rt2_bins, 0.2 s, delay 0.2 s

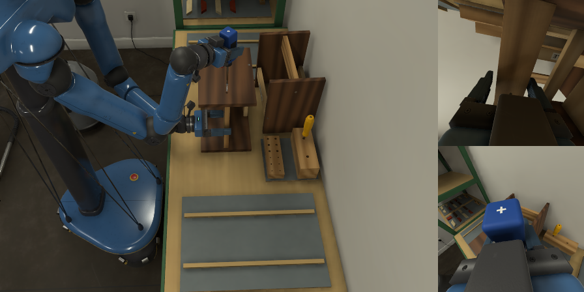R 594 -46 469, 65 67 -36, 72 -69 0, 46. L 580 -79 140, 100 2 0, -2 100 0, 76. Base. Camera 526 -1026 1278, 1 59 -80, 100 -2 0

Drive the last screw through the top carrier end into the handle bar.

0 128 128 123 128 128 128 156 128 128 128 128 128 128 50 128 128 128
